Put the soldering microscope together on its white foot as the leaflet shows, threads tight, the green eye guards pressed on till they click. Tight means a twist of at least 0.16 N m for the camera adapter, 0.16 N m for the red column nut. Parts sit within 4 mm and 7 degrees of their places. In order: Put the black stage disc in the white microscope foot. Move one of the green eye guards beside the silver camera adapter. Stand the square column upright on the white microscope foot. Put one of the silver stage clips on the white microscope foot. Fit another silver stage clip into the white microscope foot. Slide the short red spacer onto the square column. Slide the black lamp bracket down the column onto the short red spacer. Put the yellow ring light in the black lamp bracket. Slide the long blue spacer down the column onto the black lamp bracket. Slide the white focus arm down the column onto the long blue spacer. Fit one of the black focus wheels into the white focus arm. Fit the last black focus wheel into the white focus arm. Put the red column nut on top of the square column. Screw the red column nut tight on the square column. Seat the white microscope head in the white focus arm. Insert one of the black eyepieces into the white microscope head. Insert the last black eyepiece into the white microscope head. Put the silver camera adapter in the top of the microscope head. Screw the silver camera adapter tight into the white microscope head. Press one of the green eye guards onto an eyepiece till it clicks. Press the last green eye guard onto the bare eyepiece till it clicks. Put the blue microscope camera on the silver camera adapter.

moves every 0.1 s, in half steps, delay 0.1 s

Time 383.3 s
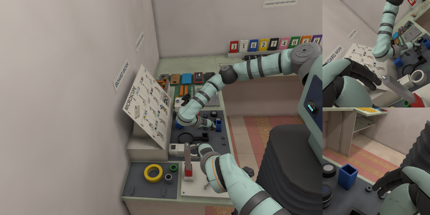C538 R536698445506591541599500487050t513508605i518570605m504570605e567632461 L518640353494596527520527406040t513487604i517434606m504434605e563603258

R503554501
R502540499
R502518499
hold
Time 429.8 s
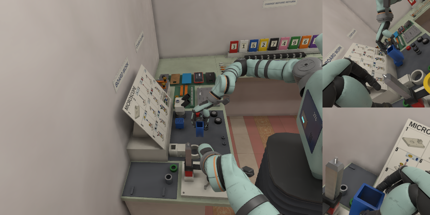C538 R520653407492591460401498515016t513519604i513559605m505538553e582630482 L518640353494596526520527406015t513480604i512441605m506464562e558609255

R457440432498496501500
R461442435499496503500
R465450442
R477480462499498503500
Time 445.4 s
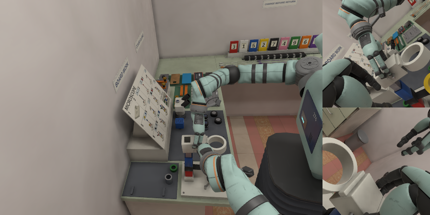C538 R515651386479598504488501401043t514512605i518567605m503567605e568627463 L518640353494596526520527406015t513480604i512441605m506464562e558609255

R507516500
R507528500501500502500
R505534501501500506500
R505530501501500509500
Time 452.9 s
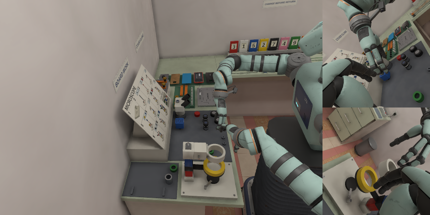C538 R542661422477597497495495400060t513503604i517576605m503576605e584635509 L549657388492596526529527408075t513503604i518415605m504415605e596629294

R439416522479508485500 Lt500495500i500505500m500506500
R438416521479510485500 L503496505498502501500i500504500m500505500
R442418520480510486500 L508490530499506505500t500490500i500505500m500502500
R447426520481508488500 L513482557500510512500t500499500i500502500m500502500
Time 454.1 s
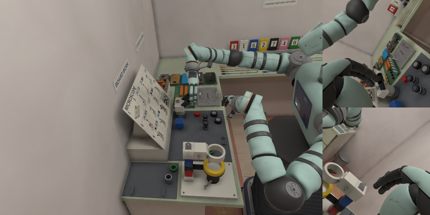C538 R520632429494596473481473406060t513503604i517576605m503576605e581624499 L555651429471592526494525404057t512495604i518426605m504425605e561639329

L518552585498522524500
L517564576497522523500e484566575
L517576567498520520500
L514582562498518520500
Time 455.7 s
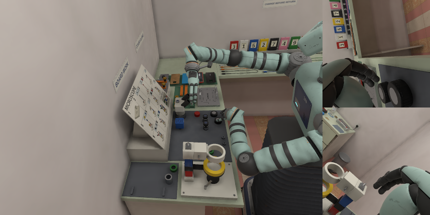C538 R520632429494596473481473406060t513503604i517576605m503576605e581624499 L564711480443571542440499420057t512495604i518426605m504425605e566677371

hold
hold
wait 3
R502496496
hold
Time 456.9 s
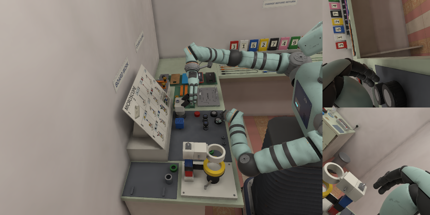C538 R520632429494596473481473406060t513503604i517576605m503576605e581624499 L563713480444571543439500420056t513495604i518427605m504426605e566677371

L497514502t500495500i500505500m500505500
L500508500t500495500i500505500m500505500
Li500505500m500505500
Lt500496500i500505500m500505500
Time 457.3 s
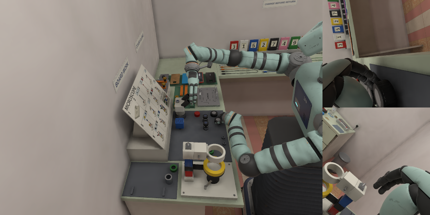C538 R520632429494596473481473406060t513503604i517576605m503576605e581624499 L562717481444570543439501420041t513488604i518434605m504433605e567679372

Lt500501500i501500500m500505500
L502492499i500499500m500505500
L502468499t501493499i500504499m500501499
L501438497503500498500t501483497i499510498m500502499
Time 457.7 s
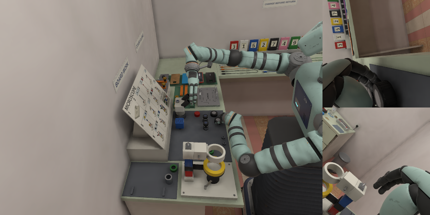C538 R520632429494596473481473406060t513503604i517576605m503576605e581624499 L562715481444570543439501420040t513489605i518435605m504438605e567677372

L498414492509496492500t501477495i499514497m500504498
L496400486514492489500m500506499e487480478
L495394484518490487500i500514497m500508498
L494392482518488487500
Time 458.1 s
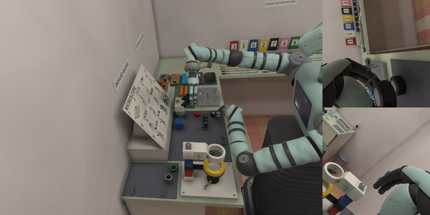C538 R520632429494596473481472406060t513503604i517576605m503576605e581624499 L561697479446570547443511419036t512485604i517437605m504436605e563672368

L497392483518488487500
L495394484520488486500
L494394482520488486500
L493394481521488488500
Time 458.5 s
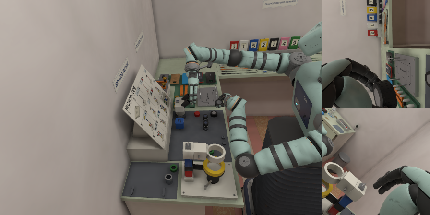C538 R520632429494596473481472406060t513503604i517576605m503576605e581624499 L560673475449569552453528416036t512485604i518437605m504437605e560667364

L492396475521488488500
L488400465521488485500
L485406455523488484500
L479414445523486484500e500496461
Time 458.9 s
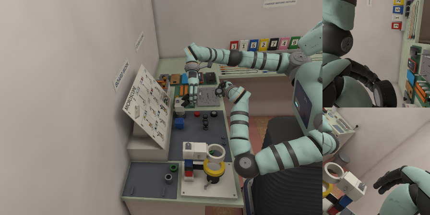C538 R520632429494596473481472406060t513503604i517576605m503576605e581624499 L557651469452566558465545418036t512485604i518437605m504437605e558662359

L473424432525486483500e505504450
L470436422525486483500e512508437
L469452413523486484500
L466464408521486485500
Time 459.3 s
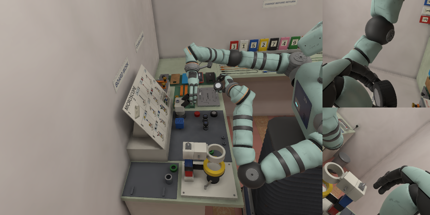C538 R520632429494596473481472406060t513503604i517576605m503576605e581624499 L551636453454561564480563425036t512485604i518437605m504437605e561663345

L464478405521486485500
L463488403521488485500
L462496401520488486500e555524416
L461500402518488487500e560520420
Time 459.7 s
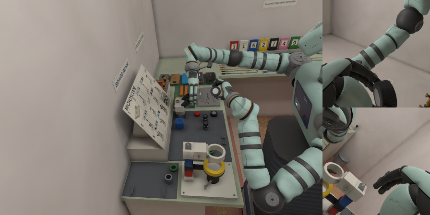C538 R520632429494596473481473406060t513503604i517576605m503576605e581624499 L543631432454556569495576435036t512486604i518437605m504437605e570667326

L461500402518488487500e562512424
L461500402518488487500
L461502402518488487500
L461502402518488487500e563502446
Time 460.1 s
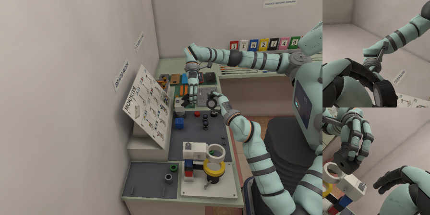C538 R520632429494596473481473406060t513503604i517576605m503576605e581624499 L534631411454551573508584446036t512486604i518437605m504437605e584667309

L462502401520488486500e557514463
L461504402520488486500e552528478
L461518407520486486500e548544495
L463534410521486485500
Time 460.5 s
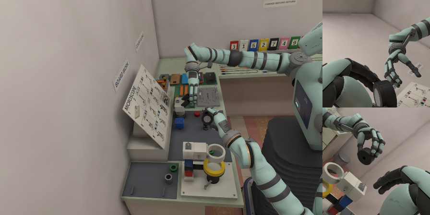C538 R520632429494596473481473406060t513503604i517576605m503576605e581624499 L526632389453545576521589460036t512486604i518437605m504437605e596673304

L468556419521486485500
L473574432521484485500
L481588448520486483500
L485596460519488484500
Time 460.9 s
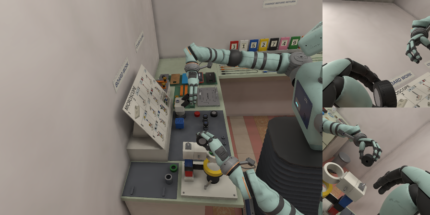C538 R520632429494596473481473406060t513503604i517576605m503576605e581624499 L519645373450538578535591478036t512486604i518437605m504437605e607688310

L489596469518488487500
L491586477516490488500
L497556502509494492500
L503524524502496496500
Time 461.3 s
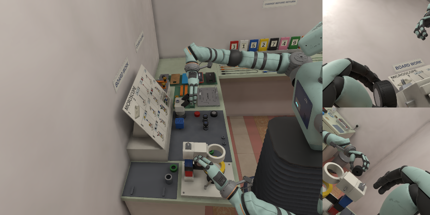C538 R520632429494596473481473406060t513503604i517576605m503576605e581624499 L516665366447533579545589493036t512486604i518437605m504437605e615700320

L503506521
hold
L504496502500500500500
hold
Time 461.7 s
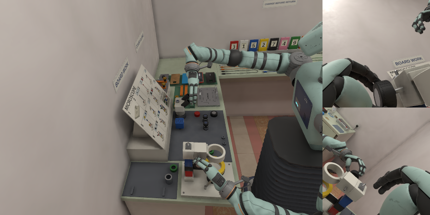C538 R520632429494596473481473406060t513503604i517576605m503576605e581624498 L516667369447533578546589494036t512486604i518437605m504437605e616700321

hold
L502496503504504500500
L502496503507506500500
L502496503507506500500
L502496503506506499500t503480496
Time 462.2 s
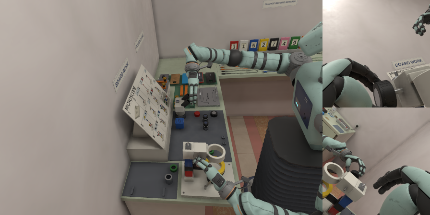C538 R520632429494596473481473406060t513503604i517576605m503576605e581624498 L516667370449530581546589496036t512486604i518437605m504437605e615701323

L503496505
L503496505502502499500
L503496505
L504496507
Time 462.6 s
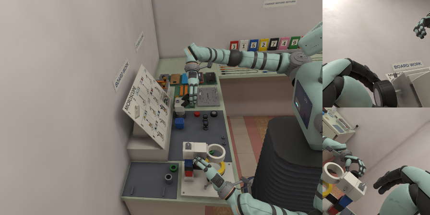C538 R520632429494596473481473406060t513503604i517576605m503576605e581624498 L516667371451528583547588497036t513486604i518437605m504437605e614701324

L503496510
L503496510
L503496510
L503496510
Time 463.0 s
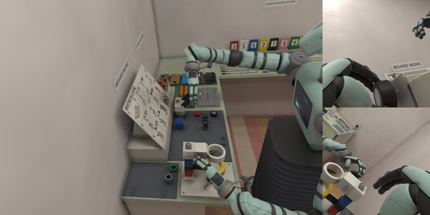C538 R520632429494596473481473406060t513503604i517576605m503576605e581624498 L517667372451528583547588497036t513486604i518437605m504437605e614702324

hold
hold
hold
hold
L504496502t501479495
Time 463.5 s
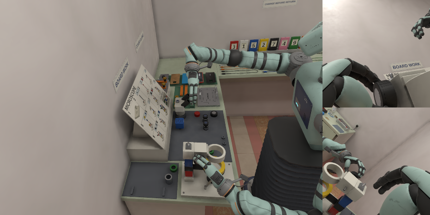C538 R520632429494596473481473406060t513503604i517576605m503576605e581624498 L517667373451528583547588497036t513486604i518437605m504437605e614702325

L503496505
hold
hold
hold
L504496507
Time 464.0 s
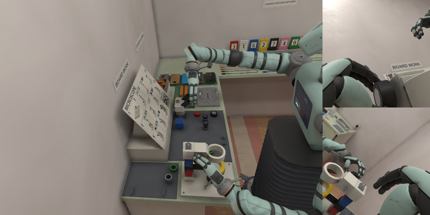C538 R520632429494596473481473406060t513503604i517576605m503576605e581624498 L517667374451528583547588497036t513486604i518437605m504437605e614702325

L504496511
L504496514
L504496511
L504496507
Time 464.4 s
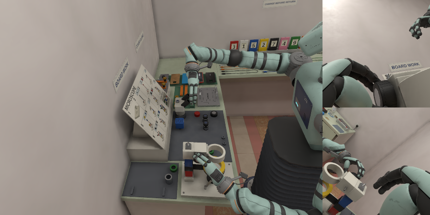C538 R520632429494596473481473406060t513503604i517576605m503576605e581624498 L517667376451528583547588497036t512486604i518438605m504437605e614702325

hold
hold
R512514516503510501500t500502500i500498500m500499500
R522532533507522500500
R529544545510528501500
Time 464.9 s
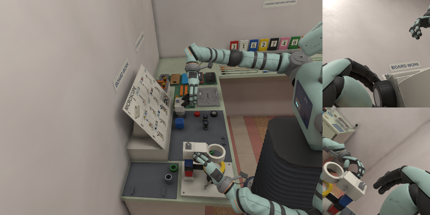C538 R521634431492597476476474406059t513503604i517575605m503575605e583626505 L517667376451528583547588497036t512486604i518437605m504437605e614702325

R534550549512532500500m500499500
R535554551512534500500
R535556551512534500500
R533556552512532500500
